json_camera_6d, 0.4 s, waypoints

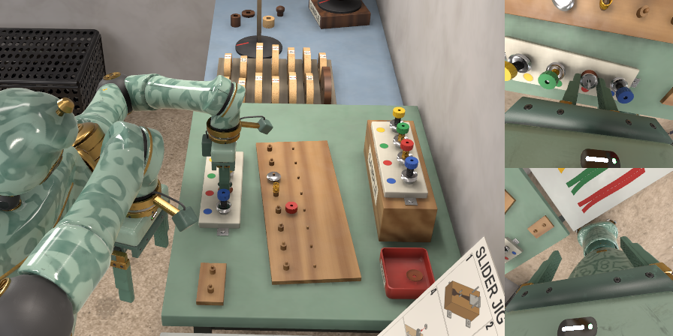R -161 146 1095, -1 79 61, -32 57 -75, 110. L -58 29 1548, -1 79 62, -2 62 -79, 31. Base. Camera 1014, 1 -79 -61
{"right": {"position": [-0.161, 0.146, 1.095], "rotation": [0.947, 0.200, -0.251, -0.321, 0.574, -0.753], "gripper": 0.110}, "left": {"position": [-0.058, 0.029, 1.548], "rotation": [1.000, 0.018, -0.006, -0.015, 0.615, -0.788], "gripper": 0.031}, "base": [0.000, 0.000, 0.000]}

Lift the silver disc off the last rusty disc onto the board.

{"right": {"position": [-0.161, 0.146, 1.095], "rotation": [0.947, 0.200, -0.251, -0.321, 0.575, -0.753], "gripper": 0.110}, "left": {"position": [-0.056, 0.000, 1.527], "rotation": [1.000, 0.017, -0.006, -0.015, 0.614, -0.789], "gripper": 0.015}, "base": [0.000, 0.000, 0.000]}
